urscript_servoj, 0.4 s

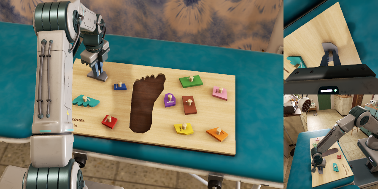R joints -14 52 -6 82 7 47 -64, 653 103 767, 0 0 -100, 93 -36 0, 13. Torso joints 448. Camera -279 -288 1733, 65 15 -74, 21 -98 -1
servoj([-0.2422, 0.9040, -0.1130, 1.4293, 0.1224, 0.8147, -1.1187])
rq_move(224)
set_torso([0.448])

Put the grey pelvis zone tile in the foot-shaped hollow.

servoj([-0.2484, 0.8376, -0.1357, 1.4625, 0.1344, 0.8496, -1.0507])
rq_move(255)
